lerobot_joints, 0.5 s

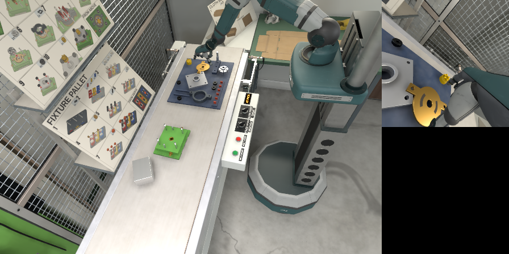R joints 26 64 90 -14 -8, 634 -268 63, 1 -10 -99, 94 -33 5, 72, tips 15 -12 123, 15 105 124, 6 44 74. Torso joints 866. Base. Camera 295 967 1077, 23 -56 -79, -97 -22 -12
{"j1.pos": 25.9, "j2.pos": 63.5, "j3.pos": 90.3, "j4.pos": -13.9, "j5.pos": -8.4, "grip.pos": 75, "thumb_x.pos": 14.8, "thumb_y.pos": -12.3, "thumb_z.pos": 122.9, "index_x.pos": 15.3, "index_y.pos": 105.4, "index_z.pos": 123.8, "middle_x.pos": 6.4, "middle_y.pos": 43.9, "middle_z.pos": 74.5, "t1.pos": 866.3, "forward.pos": 0.0, "left.pos": 0.0, "turn_left.pos": 0.0}

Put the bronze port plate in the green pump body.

{"j1.pos": 26.2, "j2.pos": 66.5, "j3.pos": 84.5, "j4.pos": -4.2, "j5.pos": 3.0, "grip.pos": 75, "thumb_x.pos": 14.9, "thumb_y.pos": -11.8, "thumb_z.pos": 123.4, "index_x.pos": 15.1, "index_y.pos": 105.2, "index_z.pos": 123.9, "middle_x.pos": 5.6, "middle_y.pos": 43.8, "middle_z.pos": 74.0, "t1.pos": 866.2, "forward.pos": 0.0, "left.pos": 0.0, "turn_left.pos": 0.0}
